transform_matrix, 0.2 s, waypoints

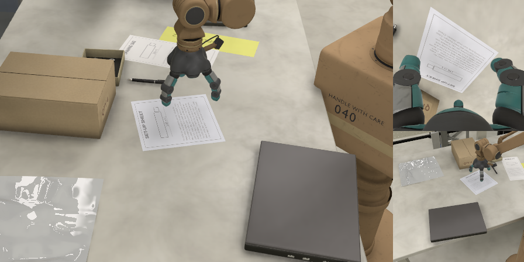R 564 -286 108, 0 0 -100, 51 86 0, 127, tips 0 -80 120, 61 35 120, -61 35 120. Camera 1387 549 910, -56 -54 -62, -72 69 4
matrix: -0.859 0.512 -0.004 0.564 0.512 0.859 0.001 -0.286 0.004 -0.002 -1.000 0.108; gripper: 0.127; thumb: 0.000 -0.080 0.120; index: 0.061 0.035 0.120; middle: -0.061 0.035 0.120

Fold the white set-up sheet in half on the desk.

matrix: -0.859 0.512 -0.004 0.569 0.512 0.859 0.001 -0.287 0.004 -0.002 -1.000 0.102; gripper: 0.122; index: 0.058 0.033 0.120; middle: -0.058 0.033 0.120
